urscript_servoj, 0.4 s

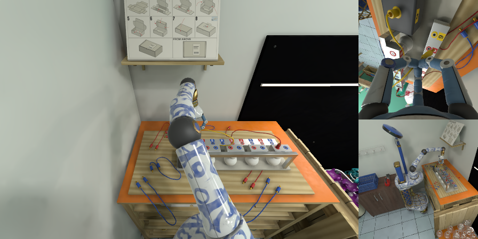R joints -34 54 -52 59 24 93 9, 582 51 1055, -22 -24 -94, 94 -32 -14, 0, tips 0 -6 135, 5 4 135, -8 4 134. Torso joints 569. Base. Head 0 40. Camera 25 151 1603, 76 0 -64, 0 -100 0
servoj([-0.5961, 0.9479, -0.9051, 1.0310, 0.4233, 1.6273, 0.1608])
rq_move(255)
set_thumb([0.000, -0.006, 0.135])
set_index([0.005, 0.004, 0.135])
set_middle([-0.008, 0.004, 0.134])
set_torso([0.569])
set_base([0.000, 0.000, 0.0000])
set_head([0.0017, 0.7006])

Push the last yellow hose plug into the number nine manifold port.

servoj([-0.6084, 1.0204, -0.8979, 1.0796, 0.4720, 1.5422, 0.1319])
set_thumb([0.000, 0.004, 0.127])
set_index([-0.007, -0.004, 0.124])
set_middle([0.005, -0.003, 0.125])
set_base([0.000, 0.000, -0.0001])
